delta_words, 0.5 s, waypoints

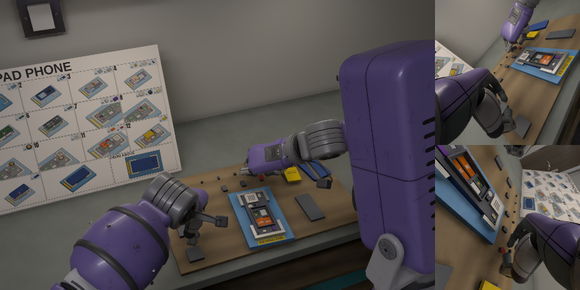R 103 742 806, -4 84 54, -100 -1 -6, 5, tips 17 32 107, 18 61 108, 6 44 74, -10 40 66. L -39 717 607, 0 100 0, -16 0 -99, 6, tips 17 -32 107, 18 -62 108, 6 -44 74, -10 -40 66. Base. Camera 761, 0 63 78, 100 0 0

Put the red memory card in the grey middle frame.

R down 6 open 1t500500500i499500500m500500500r500499500 L down 1 near 1 tipaway 0 open 1t500500500i499500501m500500499 B500500500
